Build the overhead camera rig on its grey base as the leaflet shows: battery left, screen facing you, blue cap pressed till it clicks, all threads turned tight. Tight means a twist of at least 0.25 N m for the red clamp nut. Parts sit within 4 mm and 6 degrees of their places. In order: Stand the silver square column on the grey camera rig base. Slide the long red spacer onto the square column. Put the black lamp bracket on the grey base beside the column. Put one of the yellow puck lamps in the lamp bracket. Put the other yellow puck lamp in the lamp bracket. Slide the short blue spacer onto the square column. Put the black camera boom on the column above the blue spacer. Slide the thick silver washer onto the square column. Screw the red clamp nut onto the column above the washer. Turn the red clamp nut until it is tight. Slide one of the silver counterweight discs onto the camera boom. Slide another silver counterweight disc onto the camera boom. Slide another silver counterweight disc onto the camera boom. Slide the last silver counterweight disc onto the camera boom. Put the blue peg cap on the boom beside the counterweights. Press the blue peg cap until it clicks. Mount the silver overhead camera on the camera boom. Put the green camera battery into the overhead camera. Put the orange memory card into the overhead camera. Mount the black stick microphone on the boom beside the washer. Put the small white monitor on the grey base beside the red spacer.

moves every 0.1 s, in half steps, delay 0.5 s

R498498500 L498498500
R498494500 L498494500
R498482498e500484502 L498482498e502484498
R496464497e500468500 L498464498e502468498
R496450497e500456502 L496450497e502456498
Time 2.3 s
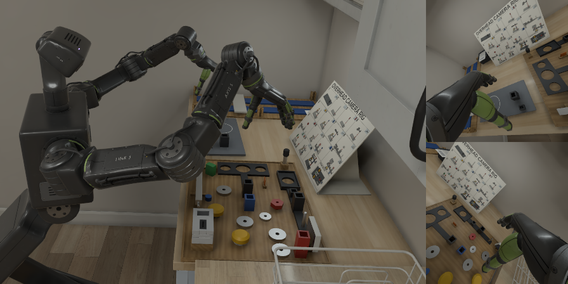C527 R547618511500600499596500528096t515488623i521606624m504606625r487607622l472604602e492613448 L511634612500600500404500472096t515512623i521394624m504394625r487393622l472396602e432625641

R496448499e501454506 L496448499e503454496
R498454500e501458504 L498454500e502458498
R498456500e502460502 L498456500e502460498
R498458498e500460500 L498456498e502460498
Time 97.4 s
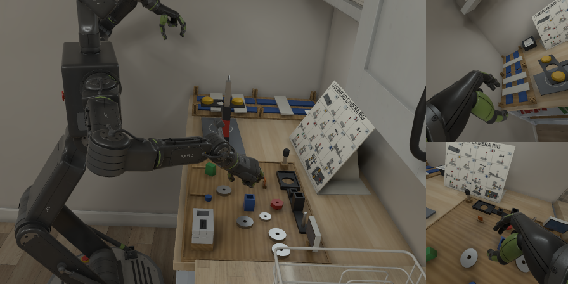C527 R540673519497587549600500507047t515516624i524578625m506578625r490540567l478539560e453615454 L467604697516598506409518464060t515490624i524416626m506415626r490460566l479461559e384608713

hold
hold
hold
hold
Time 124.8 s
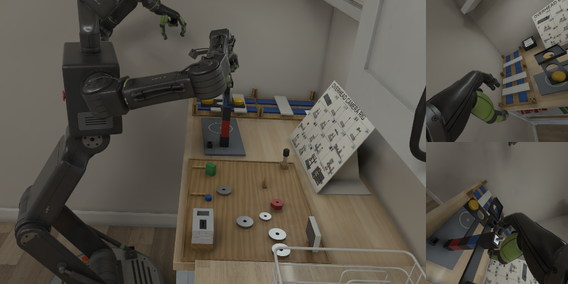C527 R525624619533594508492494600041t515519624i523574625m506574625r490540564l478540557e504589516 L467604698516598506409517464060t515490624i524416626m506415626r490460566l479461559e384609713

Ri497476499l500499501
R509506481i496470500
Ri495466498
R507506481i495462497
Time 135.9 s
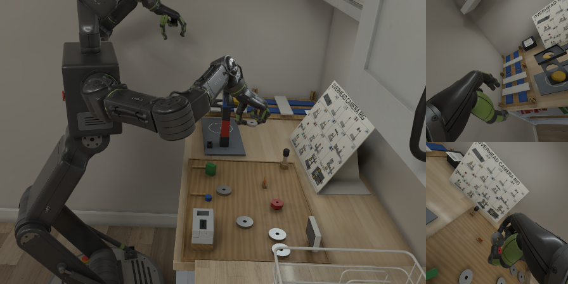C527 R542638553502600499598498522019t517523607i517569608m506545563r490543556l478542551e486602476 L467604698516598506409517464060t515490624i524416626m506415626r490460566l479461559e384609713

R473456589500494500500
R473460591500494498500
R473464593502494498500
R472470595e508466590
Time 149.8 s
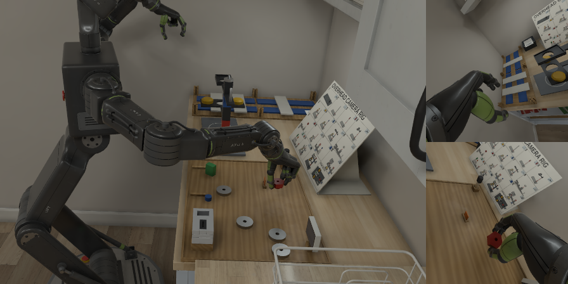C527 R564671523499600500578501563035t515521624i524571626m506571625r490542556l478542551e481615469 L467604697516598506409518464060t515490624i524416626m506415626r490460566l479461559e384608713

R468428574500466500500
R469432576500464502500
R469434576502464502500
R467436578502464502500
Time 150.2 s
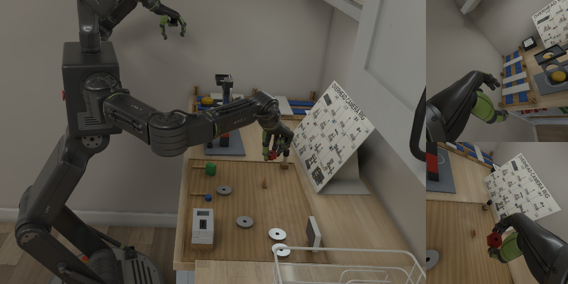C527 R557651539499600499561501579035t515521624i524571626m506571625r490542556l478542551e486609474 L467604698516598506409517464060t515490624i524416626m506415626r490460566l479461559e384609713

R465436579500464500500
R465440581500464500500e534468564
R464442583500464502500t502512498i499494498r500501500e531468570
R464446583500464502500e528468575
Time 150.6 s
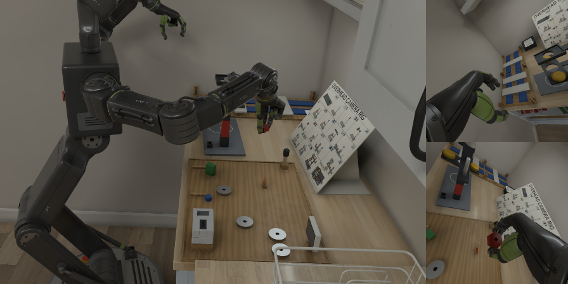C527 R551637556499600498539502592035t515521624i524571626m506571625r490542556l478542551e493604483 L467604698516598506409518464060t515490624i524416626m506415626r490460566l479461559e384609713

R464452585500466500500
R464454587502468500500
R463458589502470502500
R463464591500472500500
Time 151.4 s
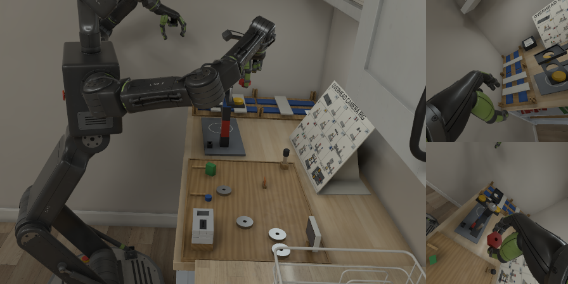C527 R537614591498600498490502599035t516521625i524571625m506571625r490543556l478542551e504593510 L467605698516598506409517464060t515490624i524416626m506415626r490460566l479461559e384608713

R488528522502498500500t501511498
R495522503
hold
hold
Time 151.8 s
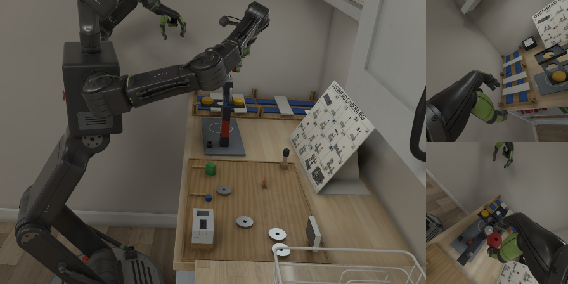C527 R528609613498600497469503595035t516521625i524572625m506571625r490543556l478542551e506588534 L467605698516598506409518464060t515490624i524416626m506415626r490460566l479461559e384608713

hold
R496498499500500498500
R496502501499500496500
R496506501499500494500
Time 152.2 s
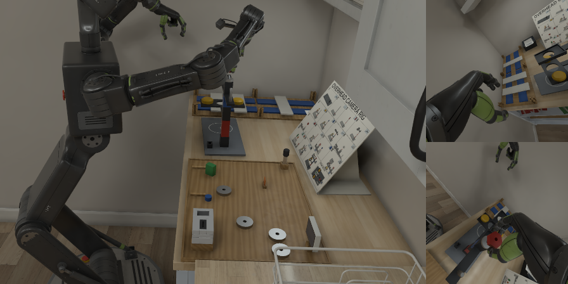C527 R526613619498600497467502594035t516521625i524572625m506571625r490543556l478542551e506591535 L467604698516598506409517464060t515490624i524416626m506415626r490460566l479461559e384608713

R494508501499500494500
R496508497
R498508498
R498510498
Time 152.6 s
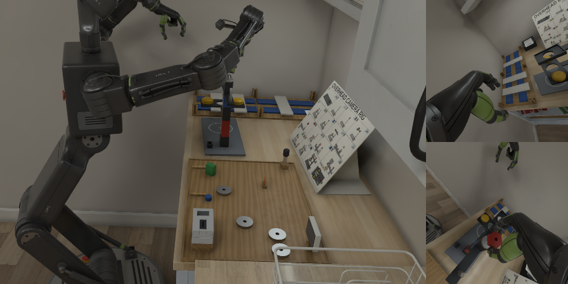C527 R526613619499600497467502594035t516521625i524572625m506571625r490543556l478542551e506591535 L467604698516598506409518464060t515490624i524416626m506415626r490460566l479461559e384608713

R499510496
R499508496
R499508496
R499508496
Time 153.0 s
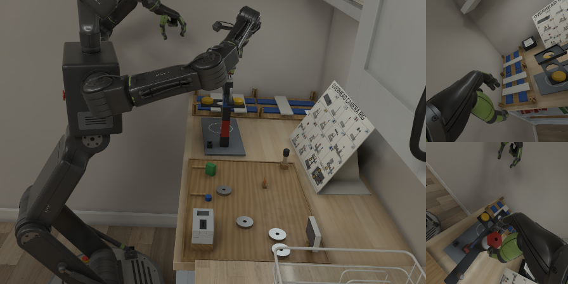C527 R525615620502600496467504594035t516521625i524572625m506571625r490543556l478542551e506591535 L467604698516598506409517464060t515490624i524416626m506415626r490460566l479461559e384608713

R496510497t500512498
hold
R498496498t500514497i499493499m500495499
hold
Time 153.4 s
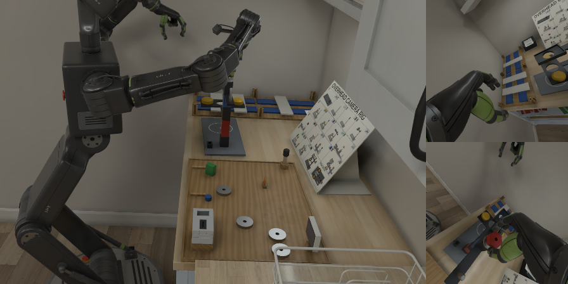C527 R525618620502600496467504594035t516521625i524571625m506571625r490543556l478542551e507592534 L467604698516598506409518464060t515490624i524416626m506415626r490460566l479461559e384608713

hold
hold
hold
hold
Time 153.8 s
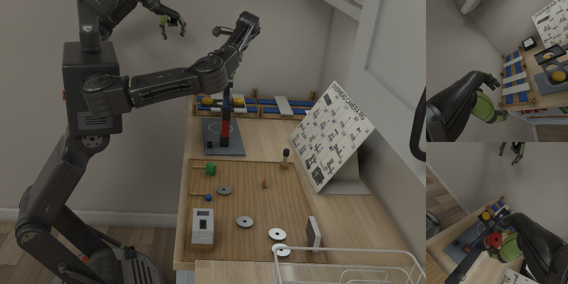C527 R525619619502600496468504595035t515521625i524571625m506571625r490543556l478542551e507593534 L467604698516598506409518464060t515490624i524416626m506415626r490460566l479461559e384608713

R498498498500544498500t500513498
R498498500503588496500e487460441
R496498497503602494500t501514497
R496498497505598497500t502515497i499494499e472432473
R498498502505598497500t503516497
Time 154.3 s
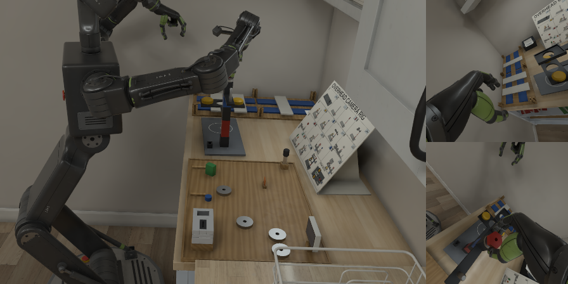C527 R525619620502600496467504594035t515521624i524571625m506571625r490543556l478542551e507593534 L467604698516598506409517464060t515490624i524416626m506415626r490460566l479461559e384608713

R498498502503598496500t503517497i499493499m500494498
R496498501502600498500t504520495i499491498m500492497
R498498502503604496500e463440567
R498498502503598496500
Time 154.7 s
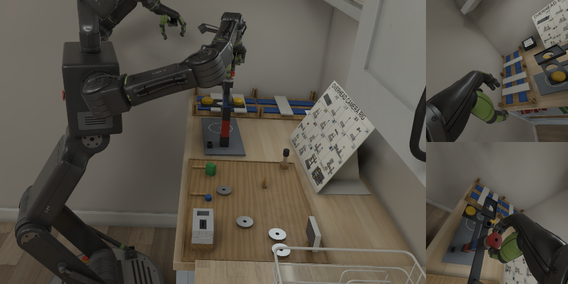C527 R525619619503600496527503596035t514520624i524570625m507571626r490543556l478542551e505586525 L467604698516598506409518464060t515490624i524416626m506415626r490460566l479461559e384608713

R496498501503572496500t505519496
R498498502502550498500
R498498500500540500500e483488544
R498498500500538500500t507519496i498492498
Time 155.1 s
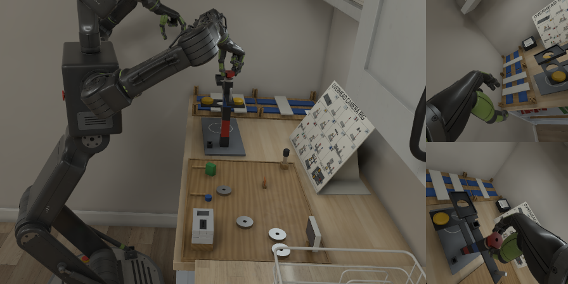C527 R526619619502600496589500545035t513521624i524570625m507571625r490543556l478542551e496568532 L467604698516598506409517464060t515490624i524416626m506415626r490460566l479461559e384608713

R496498501500538498500
R496498501500530498500t504512498i499495499m499495499
R498498502500514500500t500502500i501499500m500499500
Rt499498500i501501500m500502500
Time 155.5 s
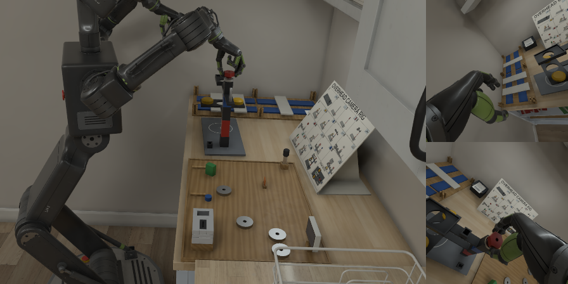C527 R526619619502600497600498506035t513521624i524570625m507571625r490543556l478542551e492565540 L467604698516598506409517464060t515490624i524416626m506415626r490460566l479461559e384608713

Rt500496500i500503500m501504500
R496500499500480502500t501494500i500508500m500507500r500499501l500499501
R496498497498438502500m500506499r500498504
R497498493497404504500t501498500i500504500m500503499l501498505e530520416
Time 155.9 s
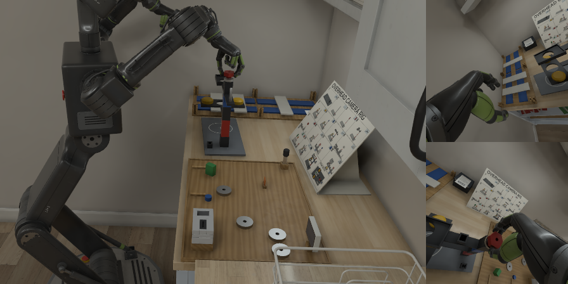C527 R526619619503600497598497483035t513521624i523571625m506572626r490543556l478542551e490563548 L467604698516598506409518464060t515490624i524416626m506415626r490460566l479461559e384608713

R499496492499392504500t501500500r500499507l501499503
R499496494499392504500l501499505
R499498496497396504500t501500500r500500504l500499504e536558443
R500498500497402504500r500500502l500499504
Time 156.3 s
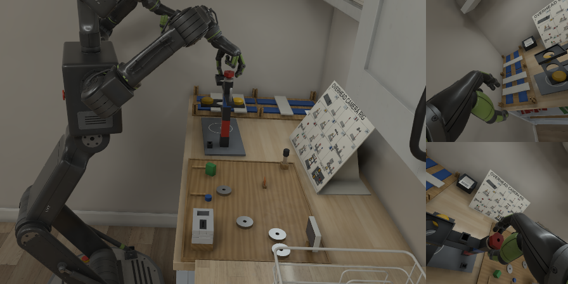C527 R525619620502600496600498494047t513516624i524577626m507577626r490542557l478541551e490564547 L467605698516598506409517464060t515490624i524416626m506415626r490460566l479461559e384608713

R500496500499402504500l500500502e542592489
R501498496499400504500r500500501e546616514
R503502492499398504500
R501500494499398504500t500502500i500497500m500498500
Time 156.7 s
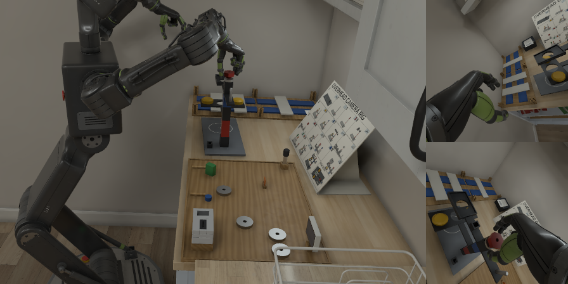C527 R525619619502600496574501567050t514515624i524579626m507579625r490540564l479539557e498571529 L467604697516598506409518464060t515490624i524416626m506415626r490460566l479461559e384608713

R497498495500426502500t500512500i500488500m500488500
Ri500487500
Rt500510500i500494500m500493500
R497498495500502500500t501503499m499500500
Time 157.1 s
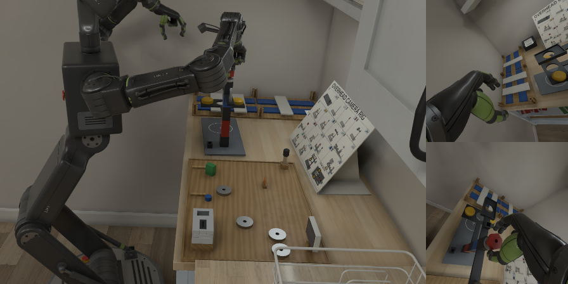C527 R525619620502600496509504599050t515515624i524579626m507579625r490540566l478539559e506590526 L467604698516598506409517463060t515490624i524416626m506415626r490460566l479461559e384608713

R499498496500504500500t502510498i499495499m499497499r500500498l500500499
R498498498500506500500t502516496i498491497m500493497r500500497l501500497
R498498498500534498500t502519496i498490497m500492497r500500497
R498498498501574496500t503519495i498489497m500491497r500500497l501501497
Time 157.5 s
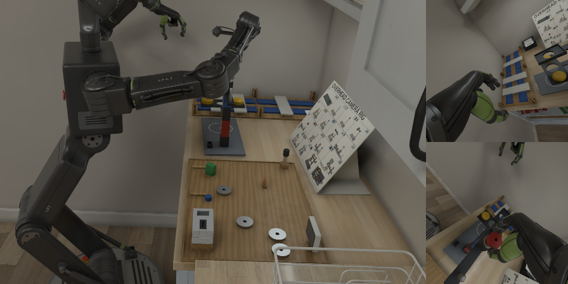C527 R525619620502600497468504595036t514519625i524570626m507570626r490540566l478539559e508597534 L467605698516598506409518464060t515490624i524416626m506415626r490460566l479461559e384608713

R498496498503596496500i499489498r500500497
R496496497505602497500t503519496r500500497l500500498
R496496499505602497500r500500497l500500498e481442491
R496496501503602496500
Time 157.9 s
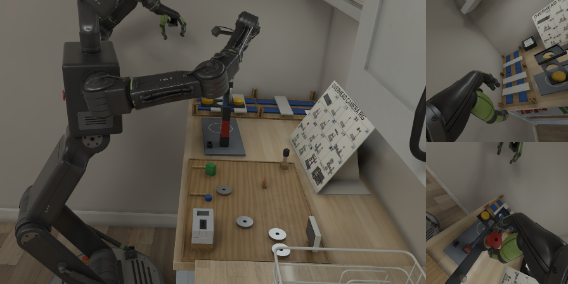C527 R525619620502600496479504598035t514520624i524570625m506570625r490540563l479539557e508596532 L467605698516598506409518464060t515490624i524416626m506415626r490460566l479461559e384608713

R496496501503604496500r500501497l500501498
R498496502503608496500
R498496502503610496500e470452582
R498496502503612496500t506519496r499501499l500501499
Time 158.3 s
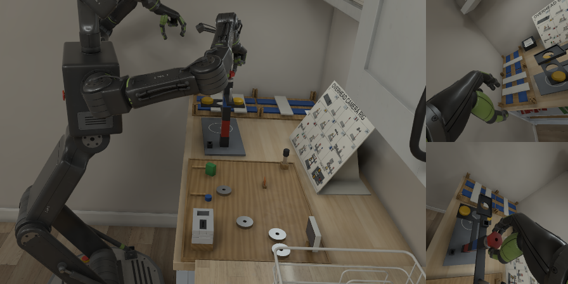C527 R525619619502600496542503591035t514520624i524570626m506570625r490540560l479540555e506590525 L467604698516598506409518464060t515490624i524416626m506415626r490460566l479461559e384608713

R496496499503594496500t504512498i499494498m500495498r500501499
R496496499501550496500t501502500i500499500m500499500r500500501l500500501
Rt500498500i500502500m500501500r500499501l500499501
Rt500496500i500504500m500503500
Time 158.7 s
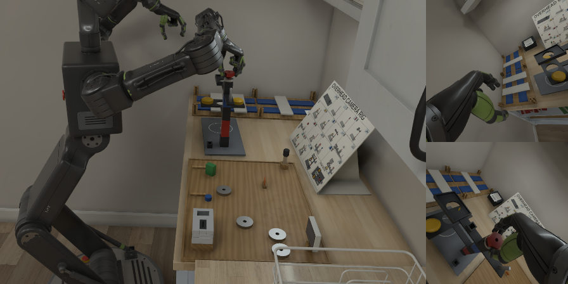C527 R525619619502600496594500535035t512520624i524569626m507570625r490541557l479541552e502578532 L467604698516598506409517464060t515490624i524416626m506415626r490460566l479461559e384608713

R496498497498480502500t501492500i500511500m500507500r500500501l500499501
R498498498497438504500t502494500i500508500m500507500r500499504l500500502e514506450
R499498496497404504500t502498500m500504500
R499498494497392504500t502501500r500498503l501498503
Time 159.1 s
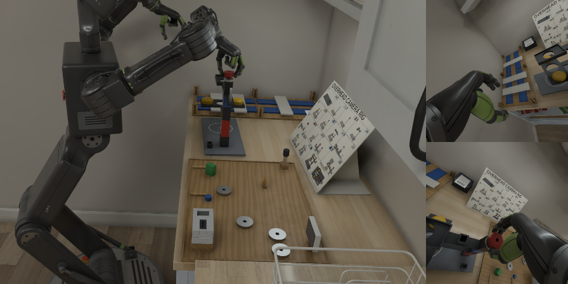C527 R526619620503600497598497482036t512520624i525570626m507572626r490542557l478541552e497574547 L467605698516598506409517464060t515490624i524416626m506415626r490460566l479461559e384608713

R499500494499392504500t501502500r500500502l501498503e526548427
R501500496499394504500i499500499r500500502l501499503
R498498498499396504500r500500502
R498498498497398504500r500500502l500500502
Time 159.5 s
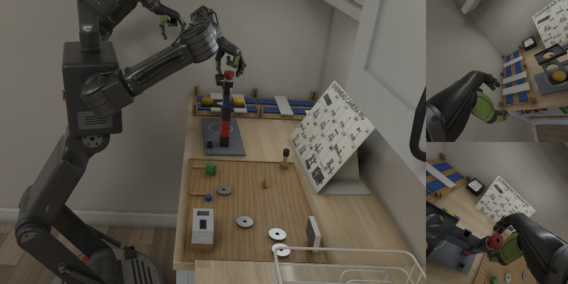C527 R525619620502600496597499523052t514513624i525579626m507579626r490540561l478541554e500575537 L467604698516598506409518464060t515490624i524416626m506415626r490460566l479461559e384608713

R501498496499400504500
R501498496499398504500r500501501e518560541
R499500496499398504500t500503500i500497500m500496499r500501501
R498500498500430502500t500512500i500489500m500487499
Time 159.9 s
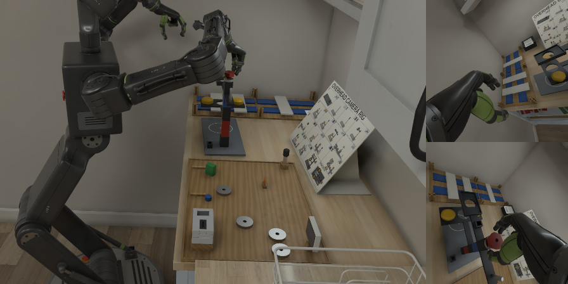C527 R525619620502600496552502585050t515515624i524579625m507579626r490539564l479539558e505586525 L467604698516598506409518464060t515490624i524416626m506415626r490460566l479461559e384608713

R498498498i500489501m500488500
Rt500504500i500496500m500497500
R497498495500502500500t500505498i500501499m500503499
R499498496500504500500t501512497i499498499m500499498r500500497l501501498
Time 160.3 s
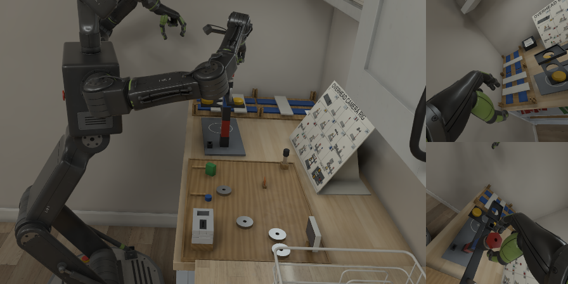C527 R525619620502600496488504599049t515515624i524579625m507579626r490540565l479539559e508596529 L467604698516598506409517464060t515490624i524416626m506415626r490460566l479461559e384608713

R498498498500506500500t502516497i499495499m499495498
R498498498500538498500t502514497i499494499r500500497l501501497
R496496497501578496500t502516497i499491498m500492498r500500497
R496496497503598496500l500500498e492462452
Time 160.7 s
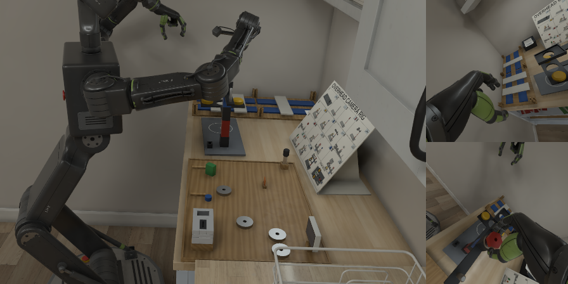C527 R525619620502600497468504595037t515520625i524573625m507571625r490540566l479539559e508599535 L467604698516598506409518464060t515490624i524416626m506415626r490460566l479461559e384608713

R496496499505602497500r500500497l500500498
R496496501503602496500i499491499l500500498
R496496501503602496500t504517497r500501497l500501498
R498496502503606494500l500501498e479444541
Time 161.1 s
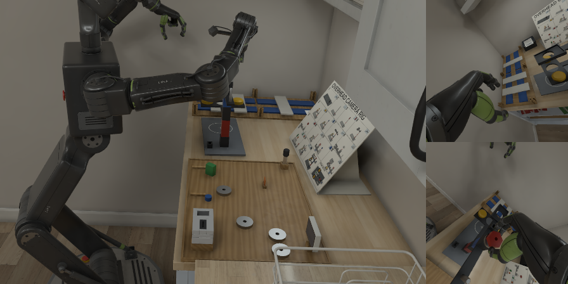C527 R526619619502600496488504599035t514522624i524573625m506570624r490540562l479540556e508598533 L467605698516598506409517464060t515490624i524416626m506415626r490460566l479461559e384608713

R498496502503608494500i499492498r499501498l500501498
R498496502503610496500
R498498502503610496500t506517496r499501499l500501499e471464595
R498498502501590496500
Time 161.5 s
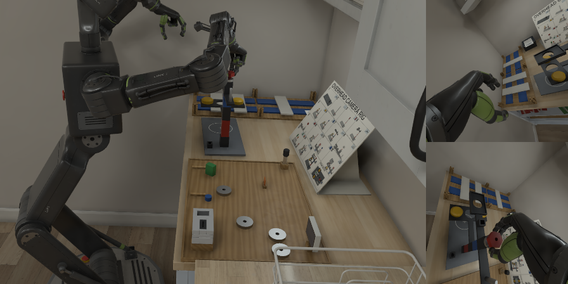C527 R525619619502600496560502580034t513522624i524572625m506570624r491540559l479540554e506589526 L467604698516598506409518464060t515490624i524416626m506415626r490460566l479461559e384608713

R498496502501548496500
Rt508517496r500501499
hold
hold
